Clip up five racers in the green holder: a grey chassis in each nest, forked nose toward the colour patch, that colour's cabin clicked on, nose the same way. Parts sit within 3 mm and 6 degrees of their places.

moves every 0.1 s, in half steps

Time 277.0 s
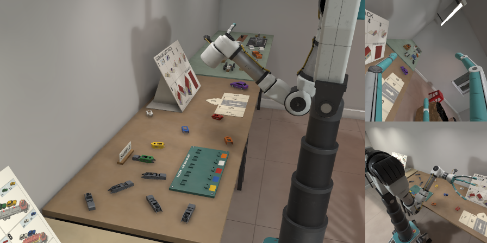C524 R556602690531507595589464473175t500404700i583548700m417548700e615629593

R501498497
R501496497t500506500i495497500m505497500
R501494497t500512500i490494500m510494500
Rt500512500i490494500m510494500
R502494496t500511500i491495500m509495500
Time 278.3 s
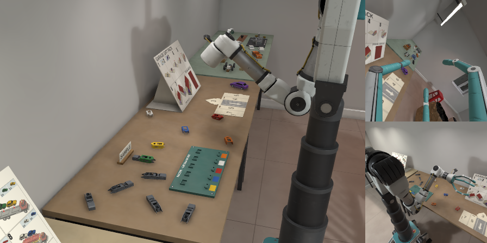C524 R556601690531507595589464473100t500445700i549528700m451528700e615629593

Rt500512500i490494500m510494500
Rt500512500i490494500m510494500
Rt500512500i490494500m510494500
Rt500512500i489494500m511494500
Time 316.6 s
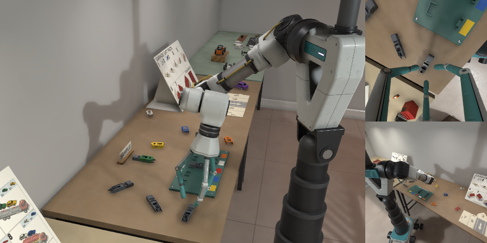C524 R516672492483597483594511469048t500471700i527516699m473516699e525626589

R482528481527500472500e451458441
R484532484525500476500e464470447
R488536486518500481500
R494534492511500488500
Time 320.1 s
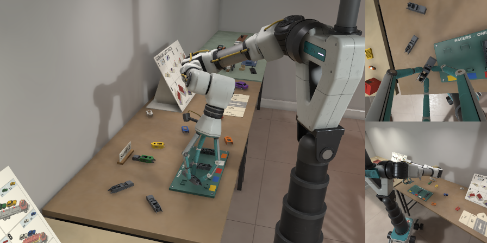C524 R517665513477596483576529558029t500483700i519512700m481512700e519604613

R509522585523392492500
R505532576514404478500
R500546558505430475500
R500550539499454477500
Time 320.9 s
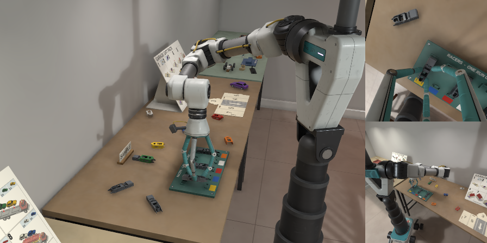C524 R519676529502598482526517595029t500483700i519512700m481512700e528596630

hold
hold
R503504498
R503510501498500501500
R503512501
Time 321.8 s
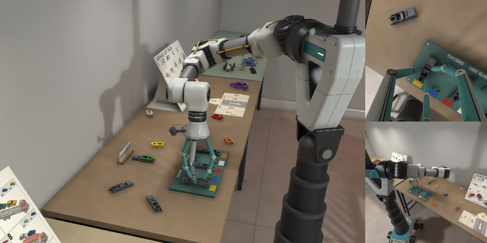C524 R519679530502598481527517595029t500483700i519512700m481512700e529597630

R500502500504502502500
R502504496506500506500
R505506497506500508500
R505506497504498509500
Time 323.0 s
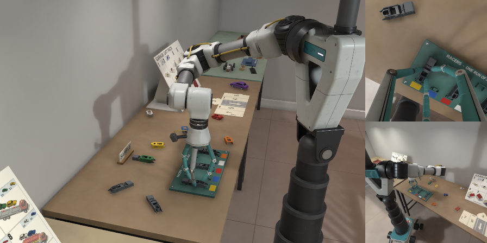C524 R519681529500600499525501597028t500483700i519512700m481512700e520599618

hold
R502498499502500499500
hold
hold
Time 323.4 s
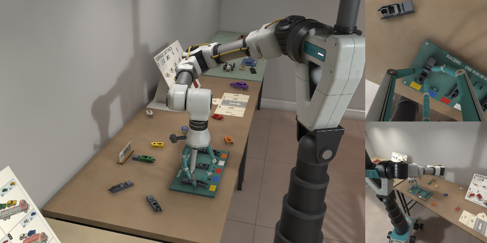C524 R519681529501600501525499597028t500483700i519512700m481512700e519599616

hold
Rt500486499i510506500m490506500
Rt500488499i515509500m485509500
Rt500488498i516509500m484509500
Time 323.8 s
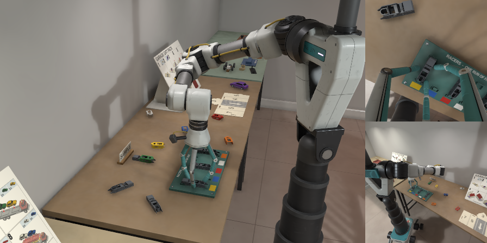C524 R519681529501600501525499597047t500473699i527516700m473516700e519599616

R503498498t500492500i505502500m495502500
Rt500498501i496497500m504497500
Rt500502501i493496500m507496500
Ri495497500m505497500
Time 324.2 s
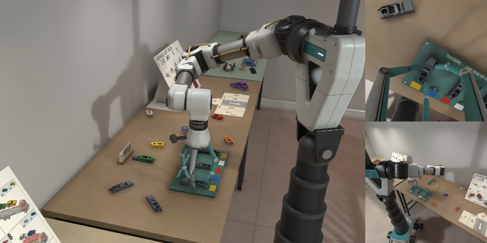C524 R519681529501600501525499597053t500469699i529517700m471517700e519599616

Rt500502500
hold
hold
R502486499
R501468497499502503500
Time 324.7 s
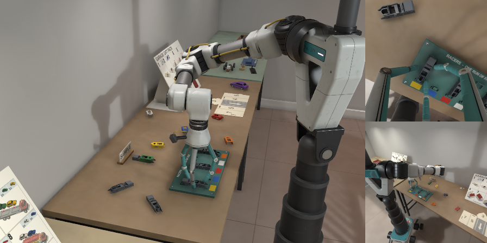C524 R519680529501600501525499597049t500471699i527516700m473516700e519599616

R493440490491508516500
R484420480481518529500
R464422461472538538500
R446438445467556537500
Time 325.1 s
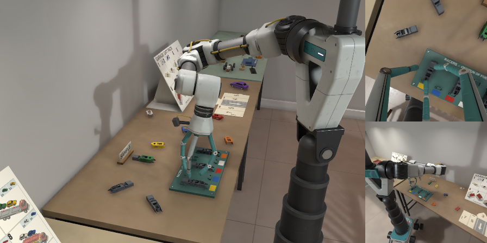C524 R515670526487599493533511594049t500471699i527516700m473516700e519596619

R430462429467570522500
R419480419470576508500
R415496417472578497500
R419506422476574492500
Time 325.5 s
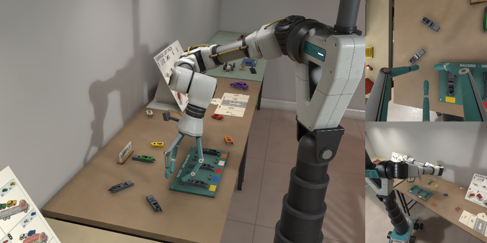C524 R499665511474595484571530564049t500471699i527516700m473516700e517600612

R433518436479560495500
R449524453484544498500
R470524470488526501500
R486518483
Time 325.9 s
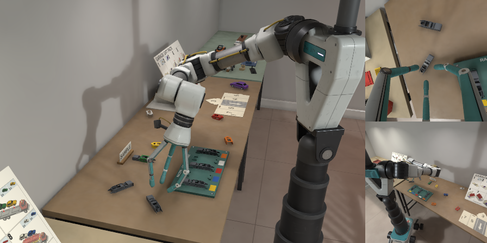C524 R491669504472595483584532543049t500471699i527516700m473516700e516605605

hold
hold
hold
hold
R501500497503500498500
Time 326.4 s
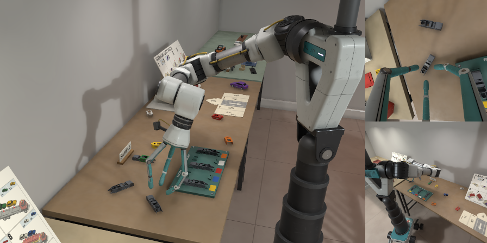C524 R490670503472594482585533541049t500471699i527516700m473516700e516606605

R497504495506500494500e491492489
R490512492512500485500
R485518488517498474500
R479522487520498469500
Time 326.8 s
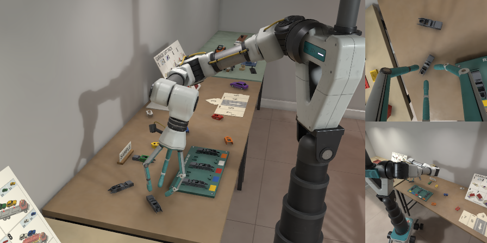C524 R489672503479597488587525543049t500471699i527516700m473516700e514605600

R480526485519498468500
R483530485519500471500
R488536489515500476500
R493536493
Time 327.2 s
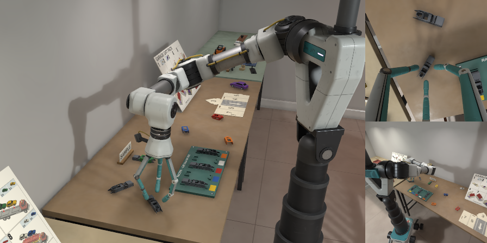C524 R487677501495600497589506545049t500471699i527516700m473516700e511606589

R498532497506500494500
R500524500
R502518499
hold
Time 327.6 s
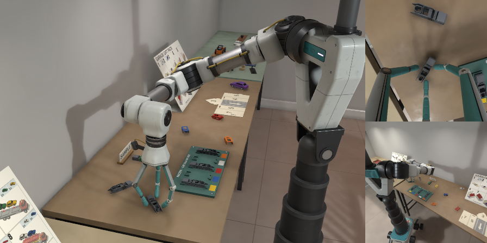C524 R487683501499600501589500545049t500471699i527516700m473516700e511607587

hold
hold
hold
Rt500514501i492495500m508495500
hold
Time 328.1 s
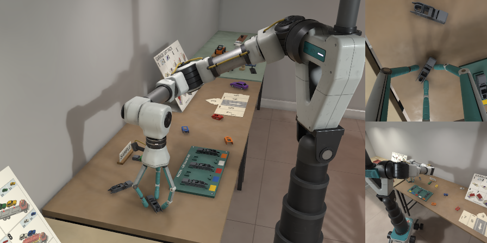C524 R487684501499600500589500545043t500474700i525515700m475515700e511607586

Rt500510500
Rt500505498i497498499m503498499
Rt500508498i496496499m504496499
Rt500510497i495494498m506495499
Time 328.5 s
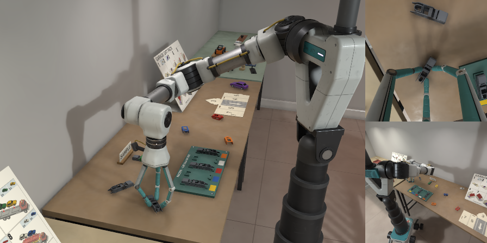C524 R487684501499600500589501545031t500482700i520513700m480513700e511607587

R502498499t500511496i495492497m506493498
Rt500512496i495491497m505492498
Rt500513496i497490498m503490498
hold
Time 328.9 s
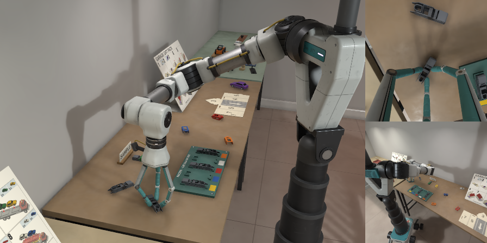C524 R487684501499600500589501545027t500483700i518512699m483512699e511607587

hold
R502488499
R503474501498500501500
R510448508494498506500
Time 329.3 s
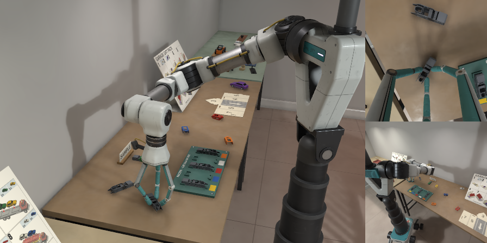C524 R487682501499600500589501545027t500483700i518512699m483512699e511607587

R519426518488492515500
R533422535485484527500
R549430551483476536500
R565446567487466538500
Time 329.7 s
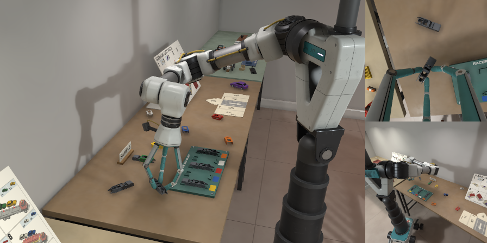C524 R491669507483598490583519553027t500483700i518512699m483512699e513603600

R577460578495458535500
R587474591505448528500
R595486602514440517500
R597496608521436505500
